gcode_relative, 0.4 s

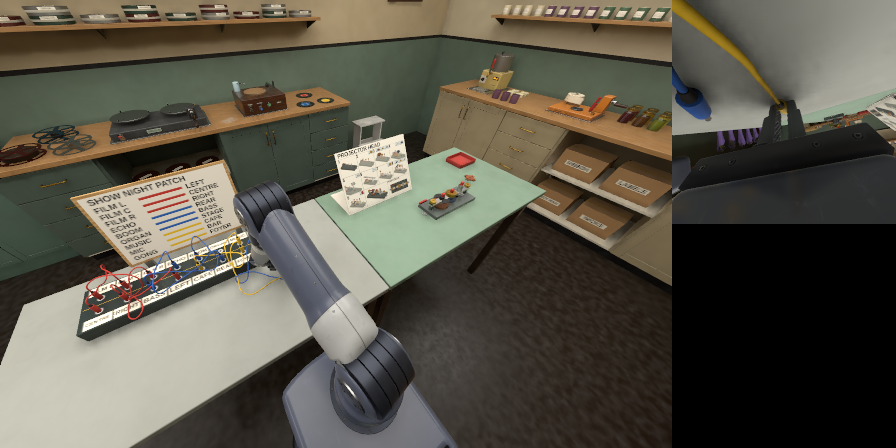R 475 -77 15, -24 -73 -64, 95 -31 0, 12. Base. Head -31 45. Camera 11 112 762, 60 -37 -71, -52 -85 0

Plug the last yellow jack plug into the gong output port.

G91 G1 X6.7 Y4.7 Z37.5 A3.6 B-0.4 C-2.7 S0.5
